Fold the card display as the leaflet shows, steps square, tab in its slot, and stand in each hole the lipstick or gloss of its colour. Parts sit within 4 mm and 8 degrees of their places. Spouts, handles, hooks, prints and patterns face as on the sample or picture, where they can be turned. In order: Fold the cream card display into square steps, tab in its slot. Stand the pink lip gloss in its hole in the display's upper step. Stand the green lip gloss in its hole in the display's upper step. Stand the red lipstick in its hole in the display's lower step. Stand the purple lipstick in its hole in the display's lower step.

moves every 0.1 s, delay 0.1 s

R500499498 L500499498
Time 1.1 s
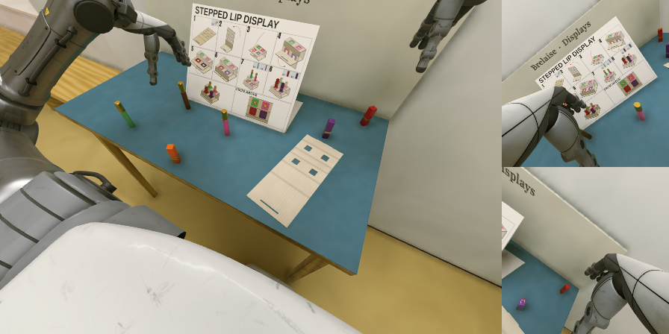C554 R590546358500600500548500588104t509490633i525612635m507613635r489613631e628523270 L445567380500600500452500412104t509510633i525388635m507387635r489387631e372566317

R501497498 L500497498
R501493499e499495501 L500492499e501493501
R501486499e499488501 L501486499e501486501
R500480498e499482501 L501480498e500480501
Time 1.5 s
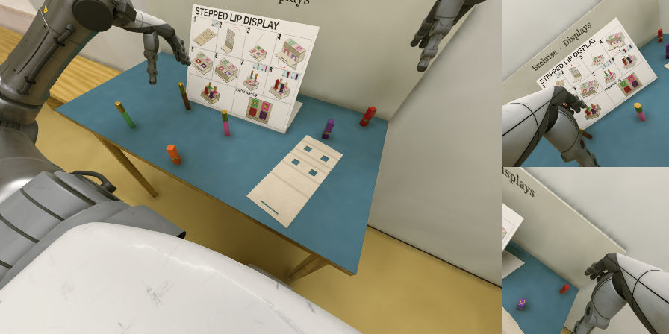C554 R590546358500600500548500588104t509490633i525612635m507613635r489613631e628523269 L445566380501600500452500412104t509510633i525388635m507387635r489387631e372567317

R500476498e498480501 L500475498e501477502
R500477498e499481502 L500476498e501478502
R500478498e499481502 L501478498e501479501
R501478498e499479501 L501477499e501477501
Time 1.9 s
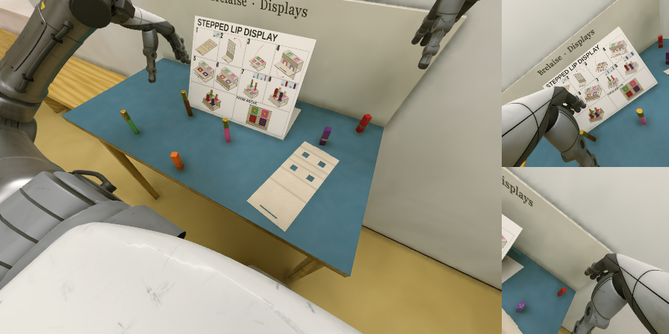C554 R590545358500600500548500588104t509490633i525612635m507613635r489613631e628522270 L445565380500600500452500412104t509510633i525388635m507387635r489387631e372565317

R501478498e499479501 L500477499e500477501
R501479498e499481501 L500479498e500480501
R500481499e499483502 L500481498e501482501
R500480499e499482502 L500480498e501480501
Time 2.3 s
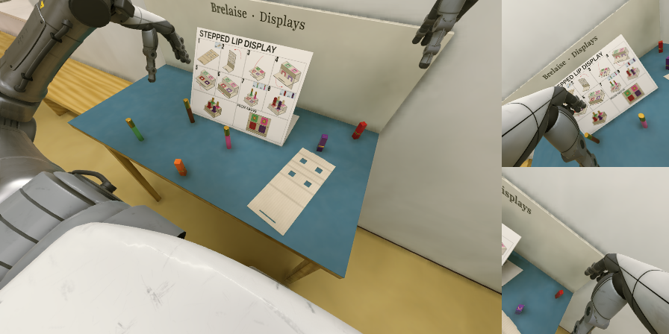C554 R590544358500600500548500588104t509490633i525612635m507613635r489613631e628522270 L445565380500600500452500412104t509510633i525388635m507387635r489387631e372566317

R500479498e499481501 L501479498e500479501
R501481498e499483501 L501481498e501481501
R501481498e500483501 L500481498e501481501
R500481498e500482501 L500480499e501480501
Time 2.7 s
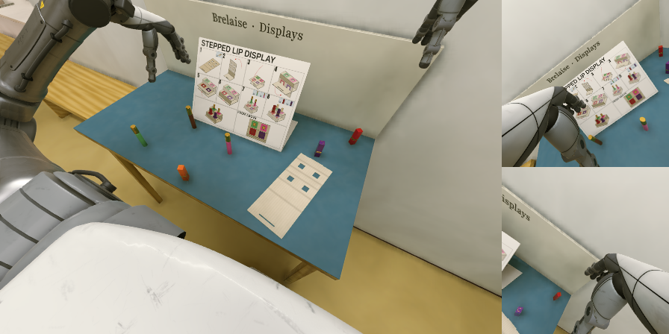C554 R590544358500600500548500588104t509490633i525612635m507613635r489613631e628523270 L445565380500600500452500412104t509510633i525388635m507387635r489387631e372566317

R500480498e499481501 L500479499e501479501
R501480498e499481501 L500479498e501479501
R501481498e500483501 L501481498e500481500
R500485498e500485502 L501485498e501484499
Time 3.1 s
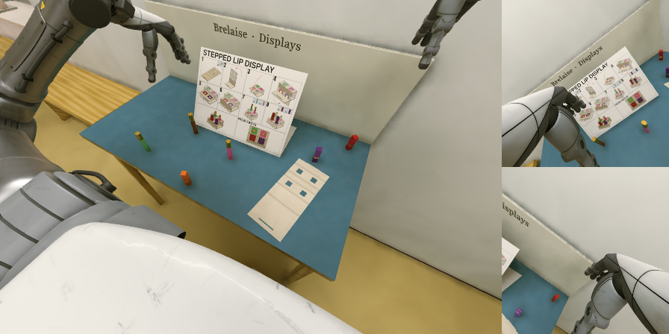C554 R590545358500600500548500588104t509490633i525612635m507613635r489613631e628523269 L445565380500600500452500412104t509510633i525388635m507387635r489387631e372566317

Re500493502 L500492498
R501498499
R501499499
hold
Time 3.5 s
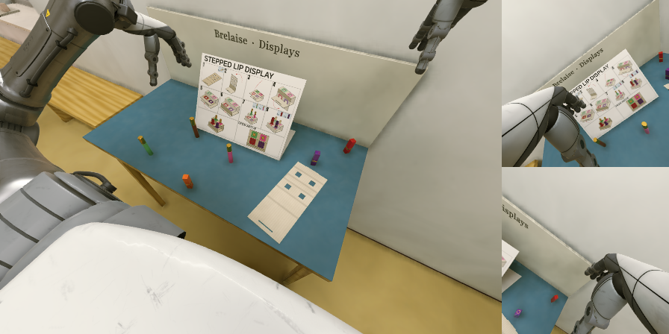C554 R590547358500600500548500588104t509490633i525612635m507613635r489613631e628523270 L445567380500600500452500412104t509510633i525388635m507387635r489387631e372567317

hold
hold
B496502496
B485508486
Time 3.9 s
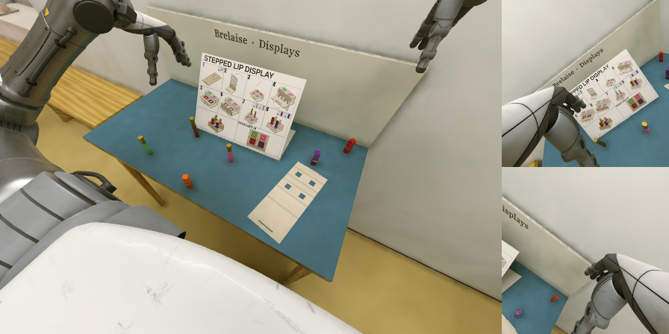C554 R590546358500600500548500588104t509490633i525612635m507613635r489613631e628523270 L445567380500600500452500412104t509510633i525388635m507387635r489387631e372567316

B471516473
B460522463
B453525457
B452526455
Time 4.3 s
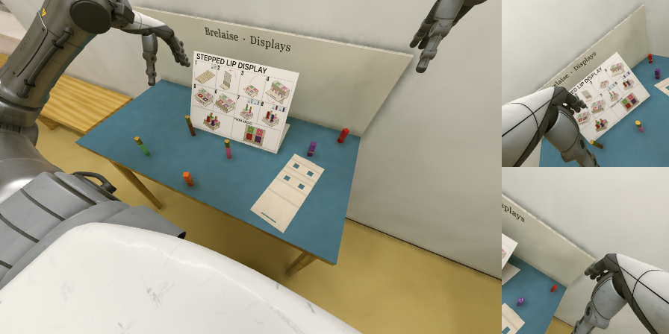C554 R589546357500600500548500588104t509490633i525612635m507613635r489613631e629523272 L444567379500600500452500412104t509510633i525388635m507387635r489387631e371567315

B457524459
B466519467
B479512479
hold
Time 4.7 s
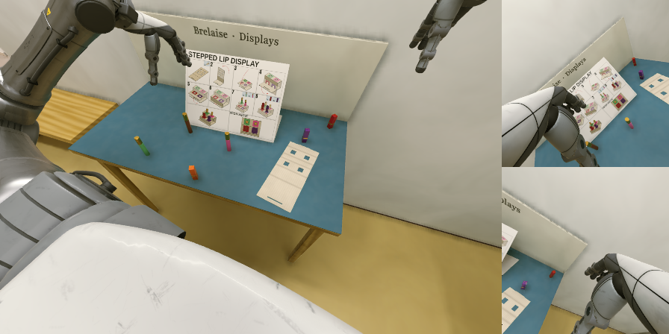C554 R591546359500600500548500588104t509490633i525612635m507613635r489613631e630523273 L445567381501600500452500412104t509510633i525388635m507387635r489387631e374566318

hold
hold
hold
hold
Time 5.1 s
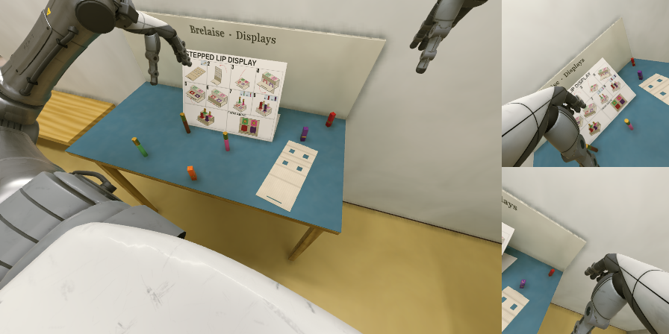C554 R590547358500600499548501588104t509490633i525612635m507613635r489613631e628523269 L445567380500600500452500412104t509510633i525388635m507387635r489387631e371566316

hold
hold
hold
hold
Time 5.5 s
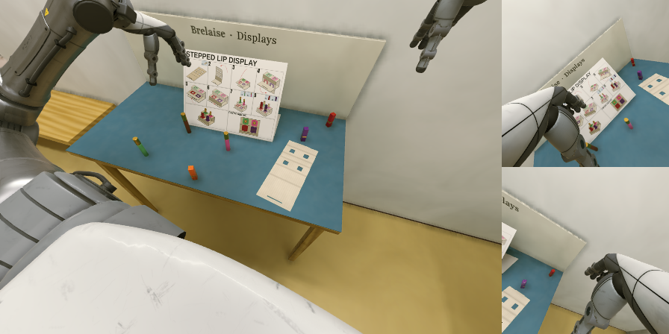C554 R590546358500600500548500588104t509490633i525612635m507613635r489613631e629523270 L445567380501600500452500412104t509510633i525388635m507387635r489387631e372567317

hold
Rt502510501r500492500
Rt502511501r500482503
Rt502513500r499482502
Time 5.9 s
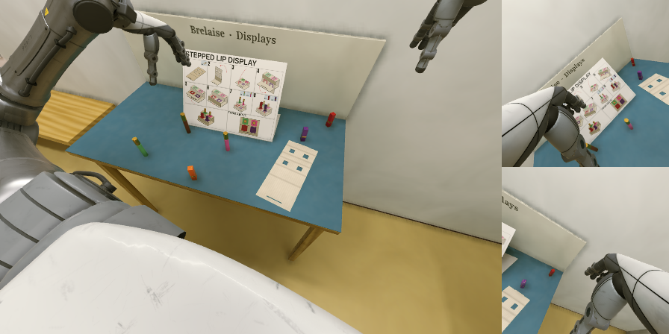C554 R590546358500600500548500588100t510496634i525612635m507613635r489608632e628523269 L445567380500600500452500412104t509510633i525388635m507387635r489387631e372567317

Rr498482501
Rr497482499
Rr498482498
Rr499483497
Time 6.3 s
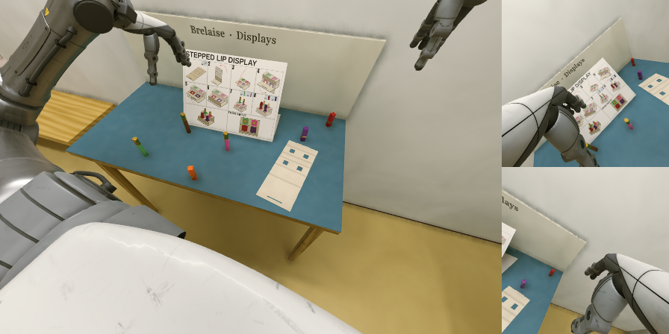C554 R590546358500600500548500588090t511506634i525612635m507613635r486582633e628523269 L445567380500600500452500412104t509510633i525388635m507387635r489387631e372567317

Rr501483495
Rr502484494
Rr502485493
Rr502485492
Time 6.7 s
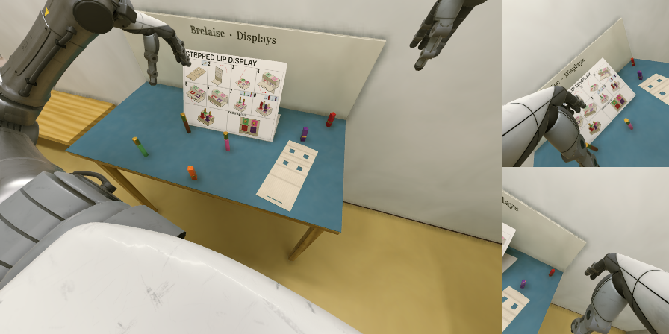C554 R590546358500600500548500588091t511506634i525612635m507613635r487560626e628523270 L445567380500600500452500412104t509510633i525388635m507387635r489387631e372567317

Rr501486491
Rr501487490
Rr502488489
R500499497r502489489
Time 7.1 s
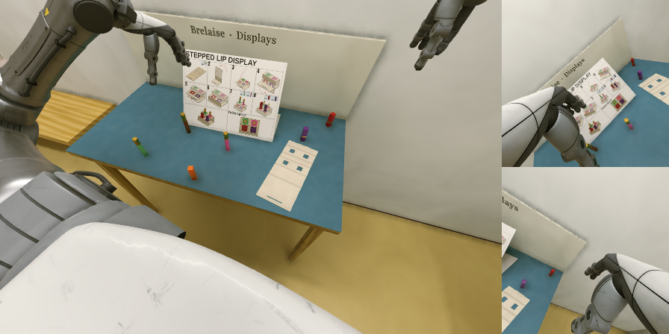C554 R590546358500600500548500588090t511506634i525612635m507613635r489542614e628523269 L445567380500600500452500412104t509510633i525388635m507387635r489387631e372567317

R501498496r501490488
Rr501491488
Rr500495490
Rr500498492
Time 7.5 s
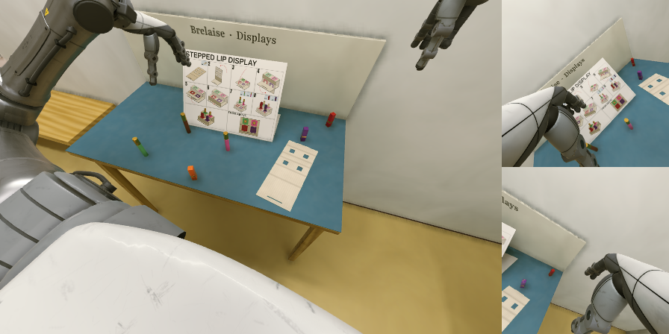C554 R590546358500600500548500588090t511506634i525612635m507613635r491529599e629523269 L445567380500600500452500412104t509510633i525388635m507387635r489387631e372567317

Rr500500494
Rr500500494 Lm500501500
Rr500501494 Li498500500m499513501r500507501
Rr500501495 Li495500500m498546486r499535497
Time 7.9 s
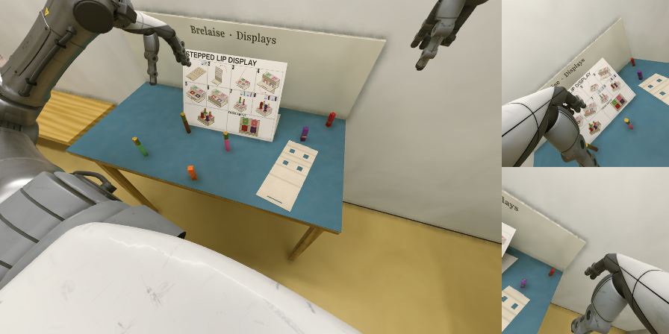C554 R590546358500600500548500588090t511506634i525612635m507613635r491528590e629523269 L445567380500600500452500412104t509510633i525388635m506388635r489387631e372567317

Rr500501495 Li493500500m499556464r499564471
Rr500501495 Li494500500m501544452r501556448
Rr500502495 Lm501519465r500528448
Rr500502495 Lm501505485r501506474
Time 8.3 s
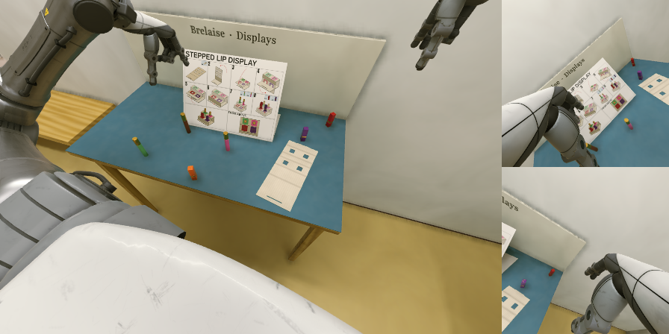C554 R590546358500600500548500588090t511506634i525612635m507613635r490530582e629523269 L445567380500600500452500412074t509510633i517388634m506452588r488457582e372567317

Rr499502496 Lm501502493r501502492
Rr499502496 Lm501500495r500500496
R496506495501500502500r499503496 L508503499t501495501i500507501m500500496
R486524489502499505500r500503496 L526513500t501492501i499511501r500499498
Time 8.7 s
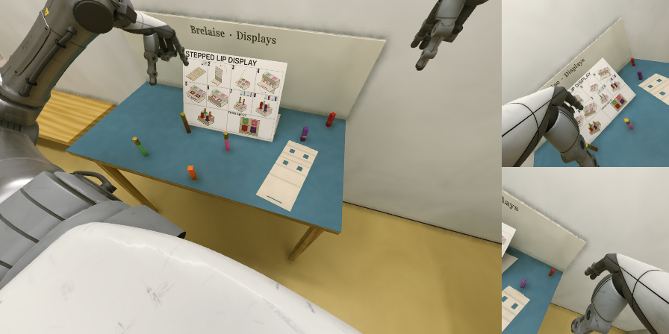C554 R590546357500600500548500588090t511506634i525612635m507613635r490533576e629523269 L445567380501600500452500412073t509510633i517388634m507453581r489457572e372567317

R479539484503498508500r500502497 L541520501499500501500t502490501i500512501
R477546481503497510500 L547523502t502490500i500510500e517494524
R476546481503497511500 L548524502t502491499i500510496e523504527
R475545481503497511500 L548524501499500500500t502491496i500510492e530512531
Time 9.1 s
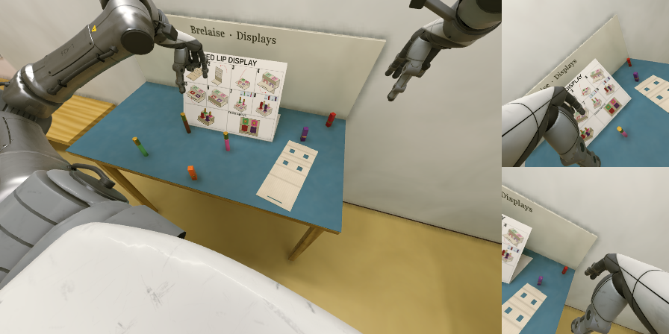C554 R580563351488599504545502589090t511506634i525612635m507613635r489535573e633533266 L462576381499600498452498412052t511497634i516404635m506453580r489457572e376563323

R474544481503497511500 L547524501t502491493i500510490
R475544481503497511500 L547524501t502491491i500509492
R475545481504498510500 L548524501500500499500t502491492i500509496
R475545481504498510500 L548523502499500500500t502490495i501509499
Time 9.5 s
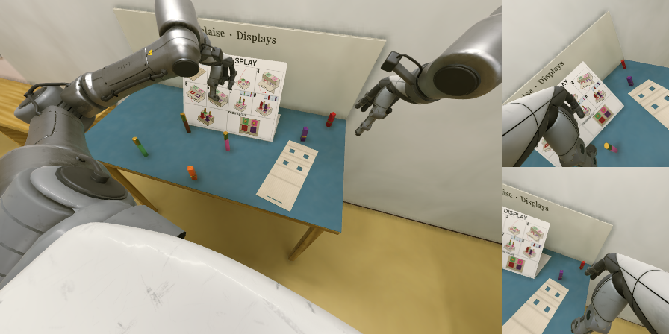C554 R568583344473596508541504591090t511506634i525612635m507613635r489535573e637549261 L482587382498600497452496412032t514484626i516418624m506453580r489457572e390570336

R475545481503497510500e502543487 L547523502t502492498i501504500
R475546481503497511500e499546485 L547524501t501494499i500504500
R475546481503498511500e498546483 L548524501500501500500t501496500i500502500
R475545481503498510500e496545482 L548524501t499503501i501506498r500500499
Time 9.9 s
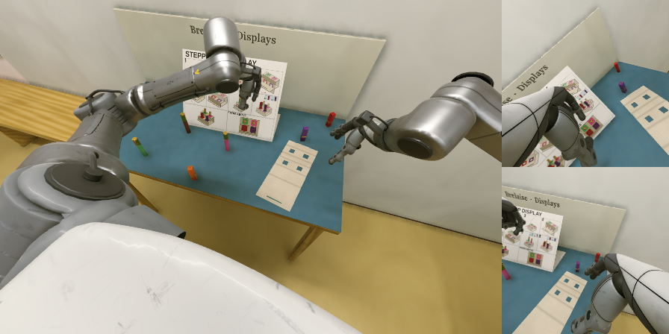C554 R555605336457589512537505593090t511506634i525612635m507613635r489535573e637572254 L505599384497600495452494413019t516474622i517426624m506453580r489457572e413581347

R475545481504497510500 L547524502499500500500t500501500i500501500r500499500
R475545482504497510500 L546524502t501498500
R475545482503498510500 L546524502500500500500t501490497i501507498m500500499r500500499
R476544483503498510500 L546524502500500500500t500499500i500499500m500500501r500501500
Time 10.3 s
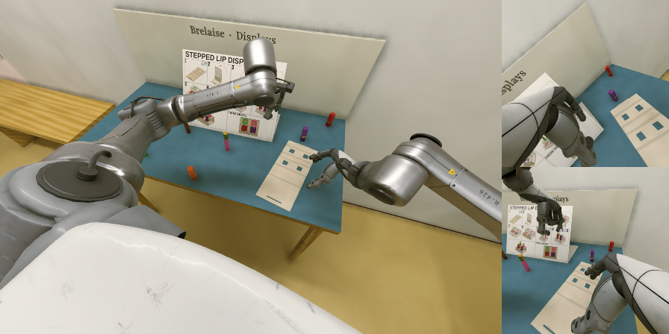C554 R545622330445582514532505594090t511506634i525612635m507613635r489535573e635586247 L522609385496600493452492413017t516474622i518427623m506453580r489456571e427587350

R478544484504498510500 L546524502499500500500t500501500m500500501
R482542487504498509500 L546524502r500500501
R487541489503498509500 L546525502500500500500
R493538493503498509500 L546525503500500500500
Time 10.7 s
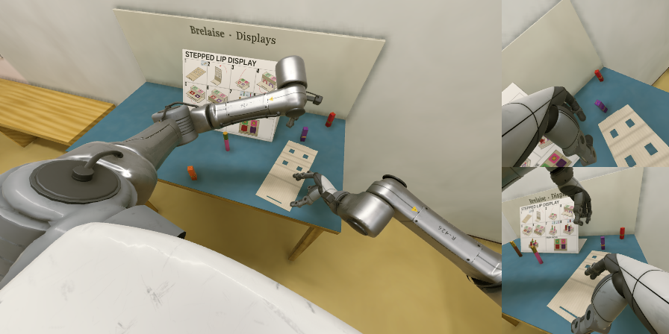C554 R535641324434573516528505596090t511506634i525612635m507613635r489535573e630603237 L543620386495600492452490413017t516473622i518426623m507453580r489457571e446592351

R496531496503498507500 L545525503500500500500
R499517498 L542527502499500500500
R500504499 L536529502499500500500
L527532502498500500500
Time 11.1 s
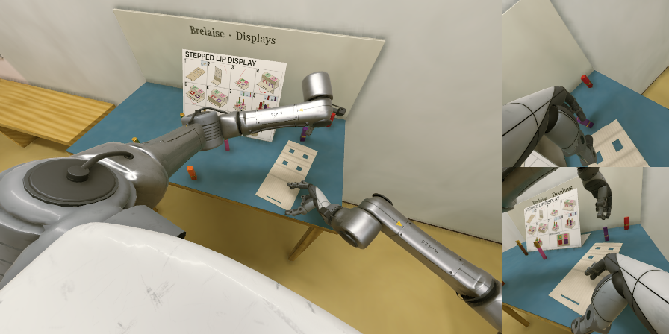C554 R533651322427567517526504597090t511506634i525612635m507613635r489535573e627609230 L561631387494599489452488413017t516473622i518426623m507453580r489457572e465594349

L518534502498500500500
L510535501498500501500e517506492
L505534501497500501500e513506493
L501533501497500501500e511507492
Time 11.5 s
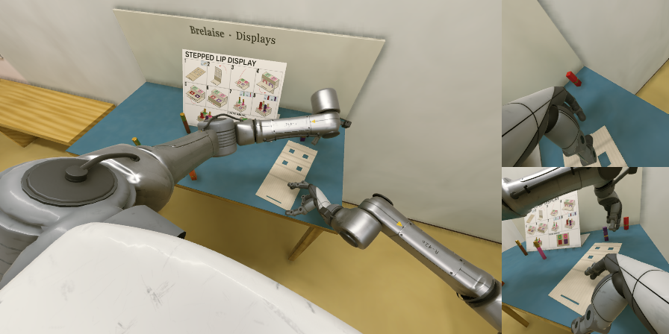C554 R534651322428567517526504596090t511506634i525612635m507613635r489535573e627609230 L569648388491598485452483414017t516473622i518426623m507453580r489457572e476597344

L499527500497500501500e509506493
L498514499
hold
hold
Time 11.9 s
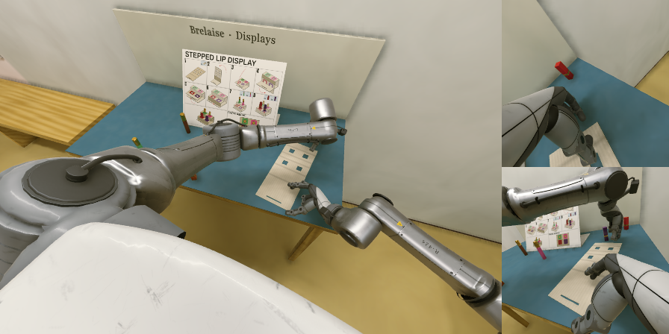C554 R534651322428567517526504596090t511506634i525612635m507613635r489535573e627609230 L569655388490598482452480415017t516473622i518426623m507453580r489457572e478599343

hold
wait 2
R498499501 L499498499
L498498499
hold
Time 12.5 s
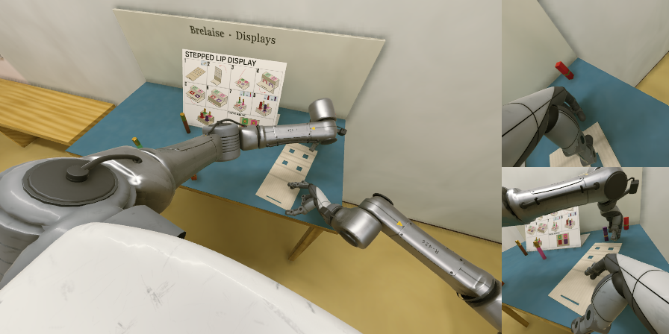C554 R533651323428567517526504596090t511506634i525612635m507613635r489535573e627609230 L569655388490598482452480415017t516473622i518426623m507453580r489457572e478599343

hold
R499500499
hold
R498505499 L499504498
R498512499 L498512497
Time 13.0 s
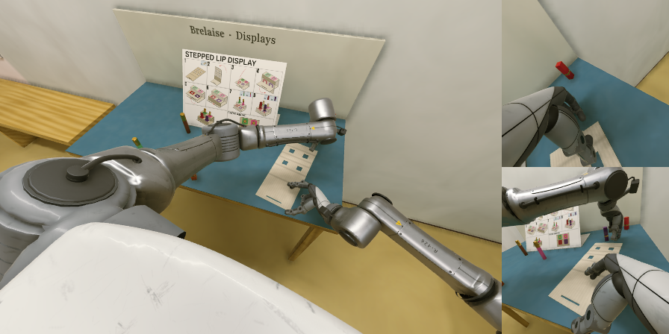C554 R533651323428567517526504596090t511506634i525612635m507613635r489535573e627609231 L569655388490598482452480415017t516473622i518426623m507453580r489457572e478599343

R498514499 L498514497
R499510499500501500500 L499511498501500499500
R500507499 L499506498
R499508499499500500500 L498503498500500500500
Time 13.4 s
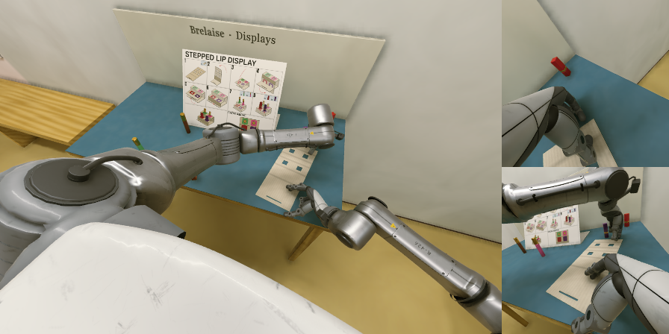C554 R533656323428567517526504596090t511506634i525612635m508612635r489535573e625611230 L569660388490598483452481415017t516473622i518427623m507453580r489457572e478601341

R499510500
R498511500
R498511499 Li500500502
hold
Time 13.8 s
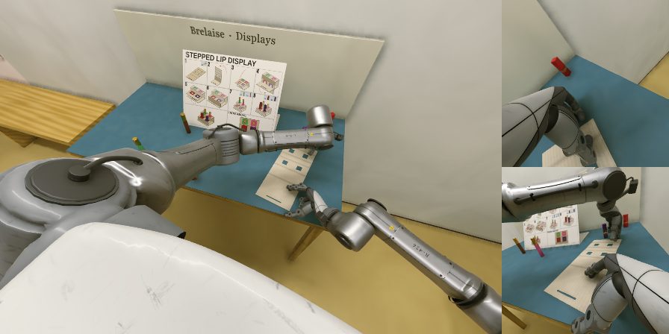C554 R533657324428567519527502596090t511506634i525612635m512612634r489535573e624612229 L569660388491598484452481414017t516473622i518426622m507453580r489457572e478602342

hold
R497508500
Li499499502
R497507501493500502500 L497502496
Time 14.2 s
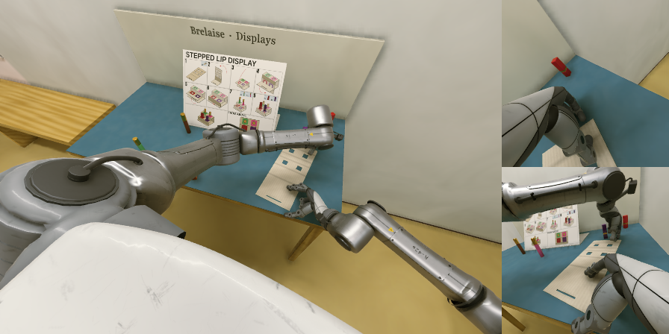C554 R534658324428566520527500596090t511506634i526612635m513612634r489535573e624613229 L569660388491598484452481414017t516473622i518427623m507453580r489457572e478602342

R497506501490499502500 L495502494
R497506501490499502500 L494502493
L494502494
L495499495
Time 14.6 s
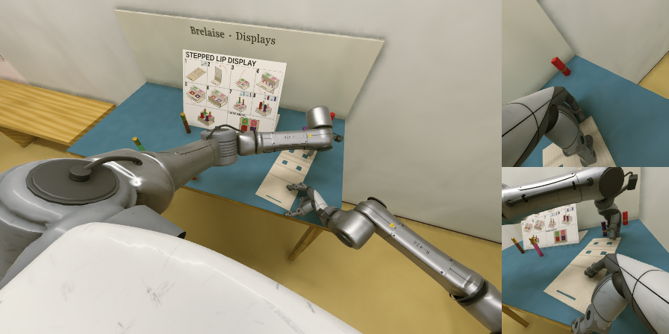C554 R534657324427566517527506596090t511506634i526612635m514611634r489535573e625611231 L568659386491598484452482414018t516473622i517424625m507453580r489457572e476603342

R497508499 L496494497498500501500i500502500
R497508499494499500500 L496486498497500501500i500504499
L497476498497499500500i501507498
L495467495496499499500i501508497
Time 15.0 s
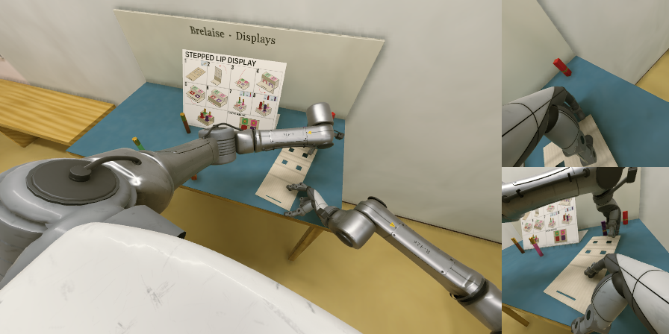C554 R534657324427566516527506596089t511506634i526612635m514611634r489535573e625611231 L567655385490598482452479415020t516473622i516421626m507453580r489457572e475602342

L493459491494499498500i501509497e492486512
L490455486492498498500
L487453481492498497500i501507498
L484454477492498497500i500501500
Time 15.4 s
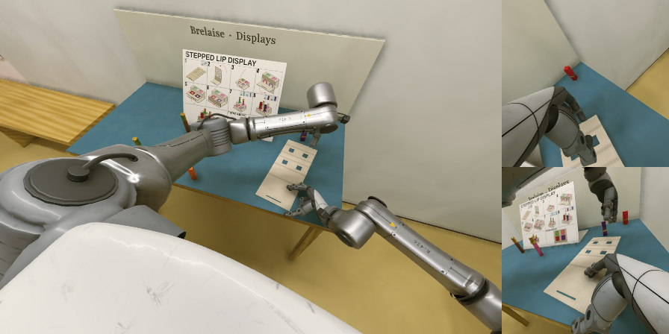C554 R534657324427566516527506596090t511506634i526612635m514611634r489535573e625610231 L564635379495596472453473416015t516473622i518429623m507453580r489457572e469597348

L482457473492498497500i500498500
L480461468492499498500i499497501
L478466465492499499500t500499500e485498503
L476470462493499500500e481489508
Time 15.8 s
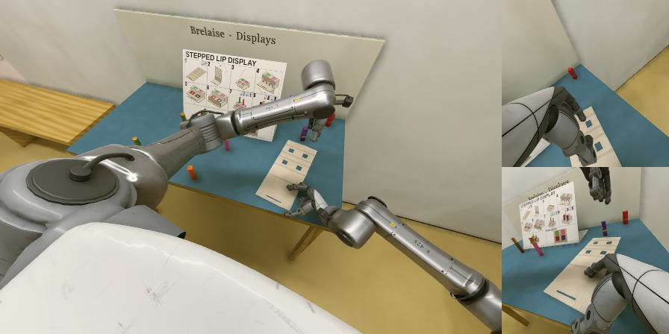C554 R534657324427566516527506596090t511506634i526612635m514611634r489535573e626610231 L557620367499593464454468417017t516473622i517427624m507453580r489457572e464597349

L475475459494500502500e477478514
L474483456e472470517
L473489454e470467516
L472499453503500498500e471483507
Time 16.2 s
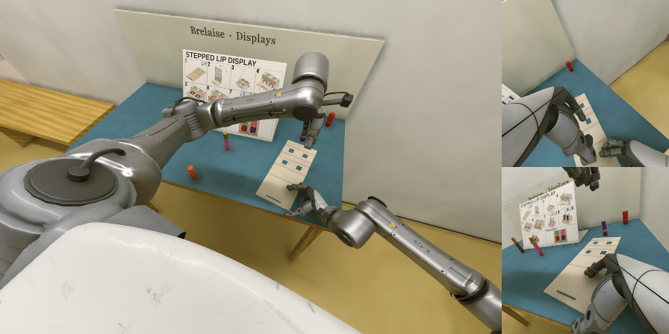C554 R534657324427566516527506596090t511506634i526612635m514611634r489535573e625610231 L546611348498591459455463419016t516472622i517427624m507453580r489457572e453589354

L472509453509500494500e474507495
L480510466509500495500
L491504485
hold
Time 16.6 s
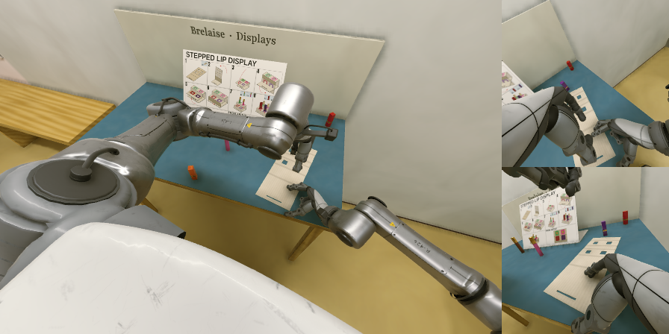C554 R534657324427566516527506596090t511506634i526612635m514612634r489535573e626611232 L538613332504595470453475415016t516472622i517427624m507453580r489457572e443588354

hold
hold
hold
L509511516500495499500
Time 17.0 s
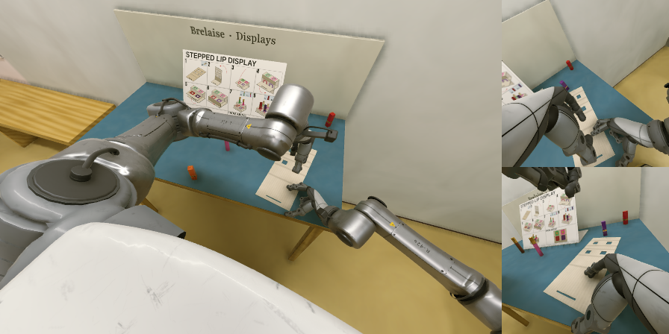C554 R534657324427566516527506596090t511506634i526612635m514611634r489535573e626610232 L537613332504595469453474416016t516472622i517427624m507453580r489457572e443589354

L520522533501490499500
L525527540501487499500
L526526540501487499500
L525526540502487499500
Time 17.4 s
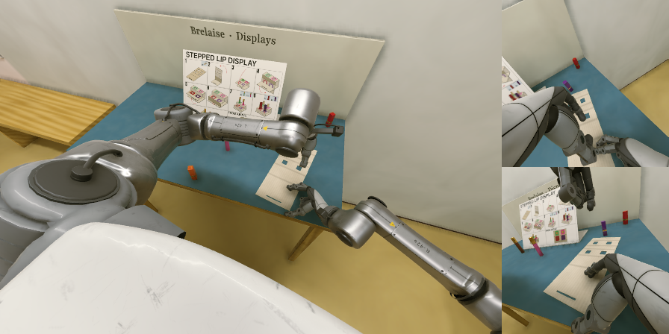C554 R534657324427566516527506596090t511506634i526612635m514611634r489535573e626611232 L546622345509595470465475410016t516472622i517427624m507453580r489457572e446592352

L524526539503487499500e521506497
L524527539502487499500e523505497
L525526540502487499500e526505496
L525526540502487499500e529505494
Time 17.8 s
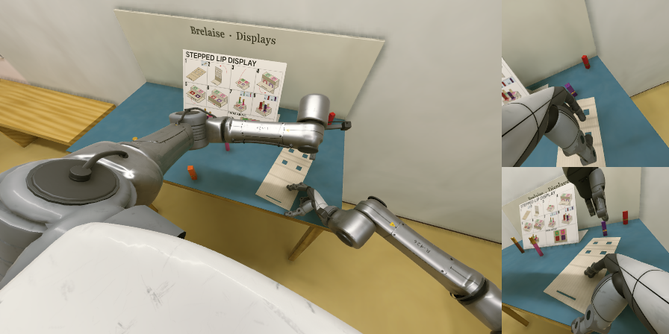C554 R534657324427566516527506596090t511506634i526612635m514611634r489535573e626610231 L557633362514595473483476404016t516472622i517427624m507453580r489457572e455594351

L525526539503487499500e531505493
L524526539503486499500e534504492
L523526537503487499500e535502491
L519527529502490499500
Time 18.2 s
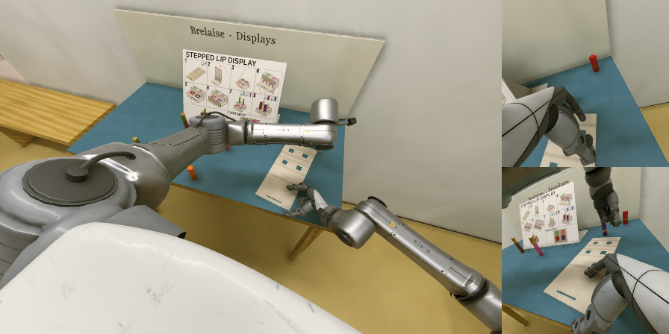C554 R534657324427566516527506596090t511506634i526612635m514611634r489535573e625611231 L568645379519596479501478402016t516472622i517426624m507453580r489457572e469596348

L512528520502493499500
L505525510
L501522503
L500517501
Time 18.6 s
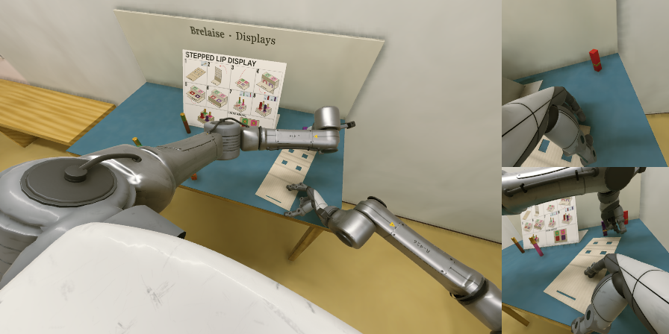C554 R534657324427566516527506596090t511506634i526612635m514611634r489535573e625611231 L573656386521596481509479403016t516472622i517427624m507453580r489457572e479598344

L499513500
L498507500
Li500499500
hold
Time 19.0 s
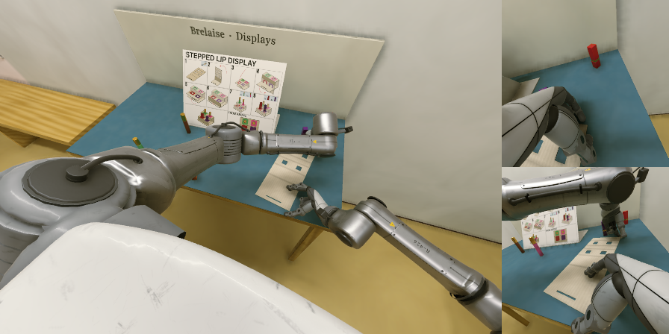C554 R534657324427566516527506596090t511506634i526612635m514611634r489535573e625611232 L573660387521596482509480402016t516472622i518427623m507453580r489457572e480600342

hold
L496502498
L494502496i499498501
L493502495i499498502
L494501495
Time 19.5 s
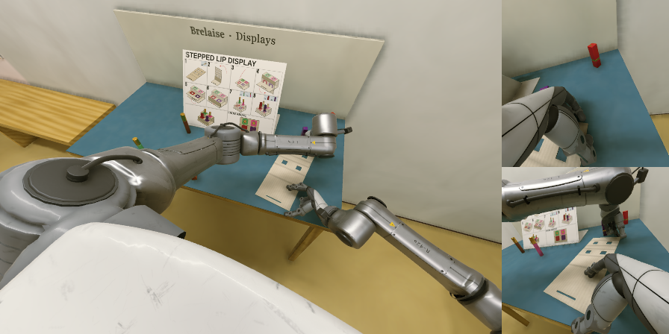C554 R534657324427566516527506596090t511506634i526612635m514611634r489535573e625611232 L573660386521596483509480402016t516472622i518427623m507453580r489457572e478601342

L494497497499499500500
L493490498498499500500e494495506
L493481498497500500500
L495476498497500500500i499504499
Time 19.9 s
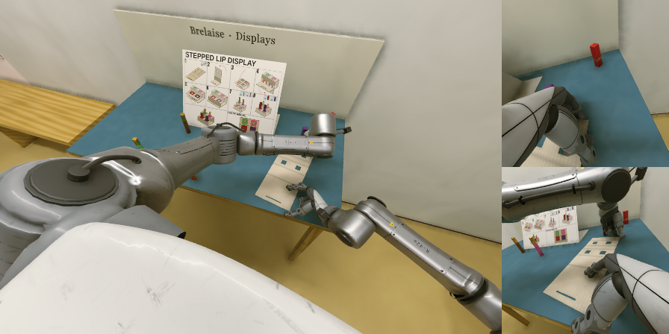C554 R533657324427566516526506596089t511506634i526612635m514611634r489535573e625610231 L571658385522596482509480403018t516472622i517422625m507453580r489457572e475600343

L497484497i499506498
L498494498i500507498
hold
Li500507498
